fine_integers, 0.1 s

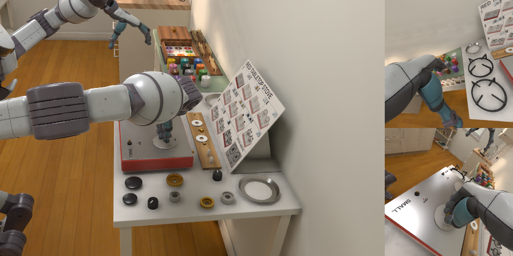R 741 -86 91, -1 -3 -100, -16 99 -3, 5, tips 20 46 153, 33 70 154, 9 73 154. L 643 415 244, 1 0 -100, -94 -34 -1, 119, tips 22 29 142, 30 -145 144, 6 -145 145. Base. Camera 576 -1195 843, 19 82 -53, 98 -18 8
74143,-8617,9133,2461,-31185,430,470,1981,4629,15297,3294,7009,15403,872,7268,15355,64272,41464,24375,-25643,18045,-91,11900,2160,2857,14233,2979,-14459,14439,577,-14545,14502,0,0,0

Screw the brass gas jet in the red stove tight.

73924,-8599,8732,-1085,-31298,31,553,1986,4605,15369,3294,7109,15403,872,7268,15255,64275,41488,24372,-25637,18036,-77,11900,2155,2962,14227,2980,-14469,14383,577,-14588,14486,5,10,-1
